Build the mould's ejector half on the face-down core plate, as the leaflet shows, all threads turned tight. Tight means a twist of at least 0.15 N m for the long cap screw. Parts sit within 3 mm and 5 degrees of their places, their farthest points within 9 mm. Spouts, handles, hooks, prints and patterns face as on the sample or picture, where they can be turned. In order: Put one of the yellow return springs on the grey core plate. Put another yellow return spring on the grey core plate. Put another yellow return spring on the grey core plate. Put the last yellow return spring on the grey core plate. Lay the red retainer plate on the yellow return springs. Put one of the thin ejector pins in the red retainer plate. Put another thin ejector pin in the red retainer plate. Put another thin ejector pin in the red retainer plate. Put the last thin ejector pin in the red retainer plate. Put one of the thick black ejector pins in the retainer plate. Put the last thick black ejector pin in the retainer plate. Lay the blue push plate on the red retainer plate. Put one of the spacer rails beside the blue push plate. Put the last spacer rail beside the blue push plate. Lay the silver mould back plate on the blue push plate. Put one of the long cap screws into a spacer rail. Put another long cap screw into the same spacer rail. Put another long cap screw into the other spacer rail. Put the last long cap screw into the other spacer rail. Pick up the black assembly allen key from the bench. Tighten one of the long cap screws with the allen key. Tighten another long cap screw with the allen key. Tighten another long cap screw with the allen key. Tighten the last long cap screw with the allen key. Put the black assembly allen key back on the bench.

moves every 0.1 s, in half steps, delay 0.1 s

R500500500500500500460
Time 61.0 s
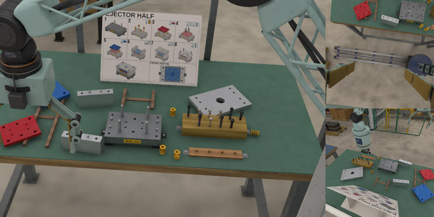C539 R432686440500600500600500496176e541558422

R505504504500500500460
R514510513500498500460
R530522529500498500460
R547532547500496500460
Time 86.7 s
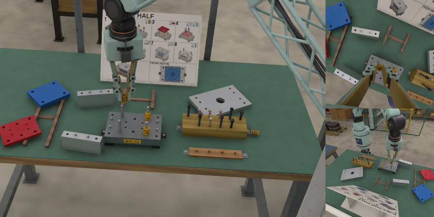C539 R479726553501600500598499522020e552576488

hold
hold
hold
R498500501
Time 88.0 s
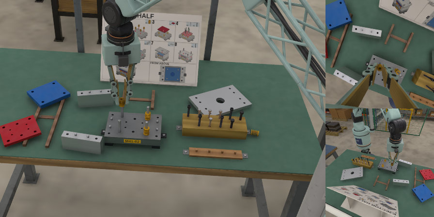C539 R477732553500600500598500522020e550580490

R500554500
R500552500
R500542500
R500528500
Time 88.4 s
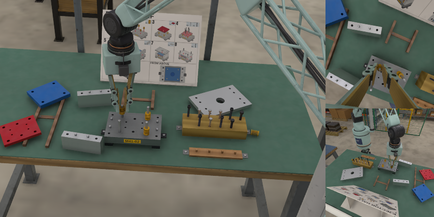C539 R477742553500600500598500522020e547585492

R499510498
hold
R500502500
hold
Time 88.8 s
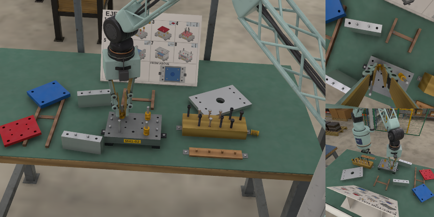C539 R477745553500600500598500522020e546586492

R500502500500500500513
hold
hold
hold
R500498500
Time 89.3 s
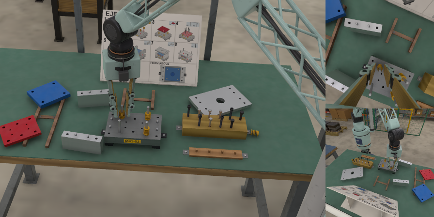C539 R477745553500600500598500522033e546586492

hold
R500496500
R500492500
R500486500
R500476500
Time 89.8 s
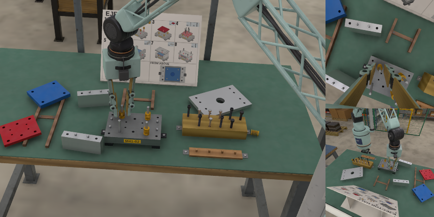C539 R477743552500600500598500522033e547585492

R500466500
R502452499494506501500
R506440499485514502500
R523426501477522504500
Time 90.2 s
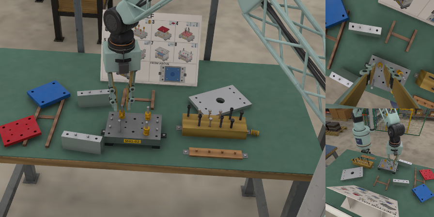C539 R478734552499600496598502518033e550581491

R540416498472528504500
R568426494471530505500
R588450494468530504500
R604478494468530504500
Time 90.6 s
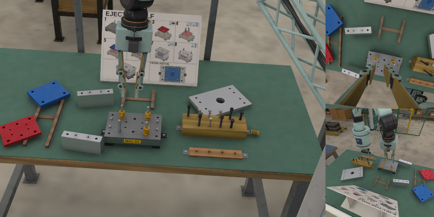C539 R490720551493598480600506497033e563573496

R609494493468530504500
R611506492469530506500
R611510492473532509500
R611512492475534509500
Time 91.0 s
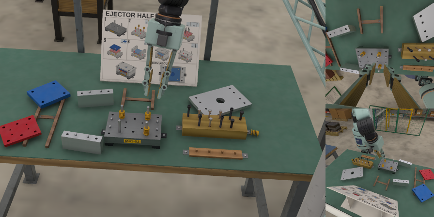C539 R512720550481592464596509474033e579569504

R611508492476534511500
R609508493478532510500
R611510492477532508500
R610510491477534508500
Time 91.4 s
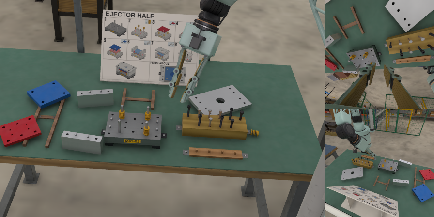C539 R534722548464583458586512450033e598565510

R609510493480534509500
R609510493483534510500
R609510493485534511500
R607512494487536510500
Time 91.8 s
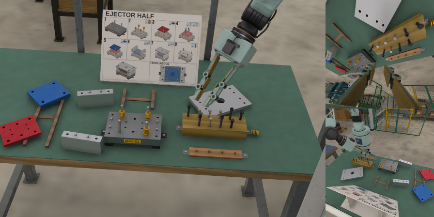C539 R556724547446575460569511428033e618564516

R607510494489536509500
R606508493489536509500
R607510494487536510500
R607510494488536507500
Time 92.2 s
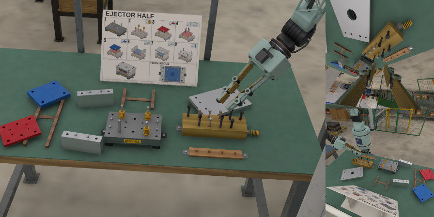C539 R578726546431567472546510412033e640563519

R607510494490536506500
R606512493491536505500
R606520493491536505500
R600536494493538504500
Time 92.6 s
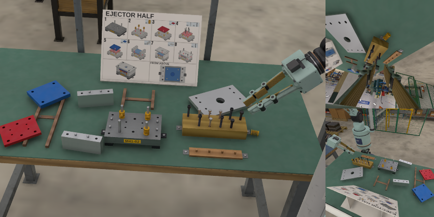C539 R600728545422561488520506402033e662565519

R589552495493538504500
R570572497494536501500
R547580498494534501500
R525576500496528500500
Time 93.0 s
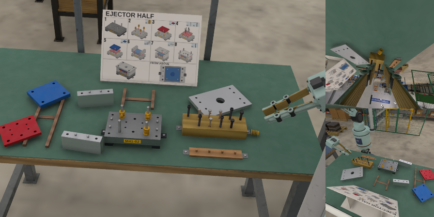C539 R615741544418557507493502400033e680576526

R513564499496524500500
R504544500497516499500
R502526499498510497500
R500512500
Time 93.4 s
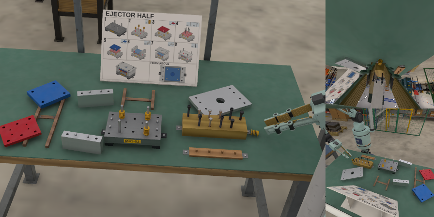C539 R617751544419556517480500402033e686586532

hold
hold
R500500500500500500500
hold
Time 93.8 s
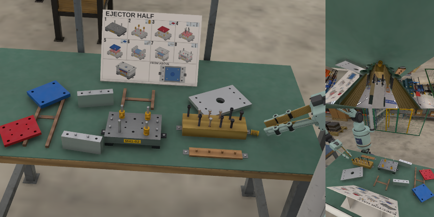C539 R617752544420557517480500402033e685585532

R500500500
hold
hold
R489508501
R479514503
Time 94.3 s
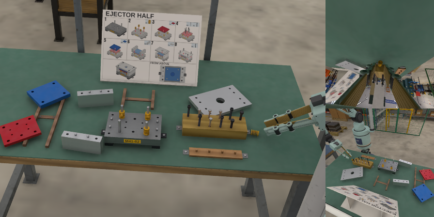C539 R617752544420557517480500402033e685586533

R465526506
R460528507
R465524506
R478514506
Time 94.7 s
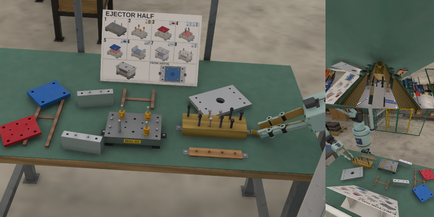C539 R609757545420557516480500402033e678591538

R492506502
hold
hold
hold
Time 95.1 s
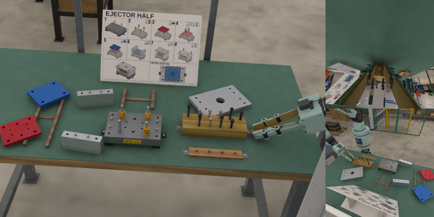C539 R608758546420557517480500402033e677592539

R500500500500500500479
hold
hold
hold
hold
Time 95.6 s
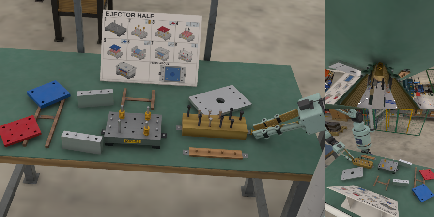C539 R608758546420557517480500402019e677592539

hold
hold
R500492500500500500491
R500484500
R499476498
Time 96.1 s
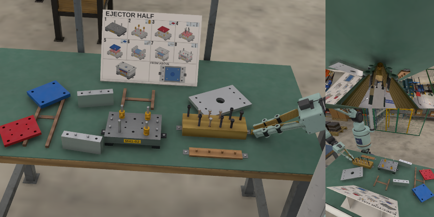C539 R608757546420557517480500402019e677590538

R500472500
R500468500498492501500
R500462500494484501500
R496450500488474500500
